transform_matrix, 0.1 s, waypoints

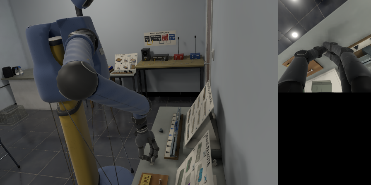R 364 -489 38, 13 -5 -99, 85 53 9, 0, tips 0 -5 174, 15 3 176, -15 7 177. Base. Camera 288 -1400 798, 6 93 -37, 99 -10 -10
matrix: -0.517 0.845 0.134 0.364 0.848 0.527 -0.053 -0.489 -0.116 0.086 -0.989 0.038; gripper: 0.000; thumb: 0.000 -0.005 0.174; index: 0.015 0.003 0.176; middle: -0.015 0.007 0.177
base: 0.000 0.000 0.000

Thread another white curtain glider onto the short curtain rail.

matrix: -0.515 0.846 0.137 0.364 0.849 0.526 -0.054 -0.489 -0.117 0.089 -0.989 0.035; thumb: 0.000 0.016 0.161; index: 0.015 -0.014 0.167; middle: -0.015 -0.011 0.168
base: 0.000 0.000 0.001
